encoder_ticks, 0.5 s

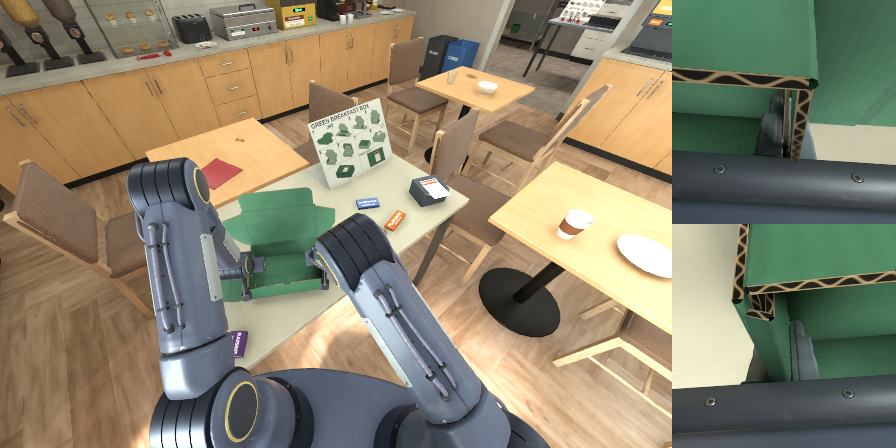R joints -51 78 -26 83 -24 7 49, 542 134 28, 49 15 -86, -29 96 0, 9. L joints 9 49 -23 115 -8 -23 1, 480 367 18, 52 16 -84, -29 96 0, 2. Torso joints 569. Base. Camera 48 12 781, 66 10 -75, 15 -99 0
1465,2941,1756,2987,1780,2130,2610,9,2151,2609,1782,3358,1960,1785,2059,2,569,0,0,2048

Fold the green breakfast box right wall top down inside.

1468,2965,1750,2975,1787,2122,2618,6,2162,2624,1789,3347,1953,1786,2061,0,568,0,0,2048
